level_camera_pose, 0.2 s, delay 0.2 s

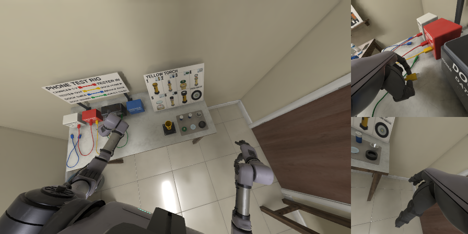R 377 744 61, 0 100 0, 30 0 96, 96, tips 15 -12 123, 26 105 124, 5 106 125, -16 106 122, -40 102 103. L -488 836 231, -8 98 18, 90 -1 44, 4, tips 15 -33 108, 22 -59 110, 5 -45 62, -12 -43 55, -28 -40 51. Base. Head 17 69. Camera 876, 0 93 36, 100 0 0
R594686265500600500530500596096t500500500i500500500m500500500r500500500l500500500 L378709308492598518590499544004t500500500i500500500m500500500r500500500l500500500 B500500500 E500500

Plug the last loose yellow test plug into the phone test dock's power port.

L378711310492598518590499543000t504481489i499519486m500500501
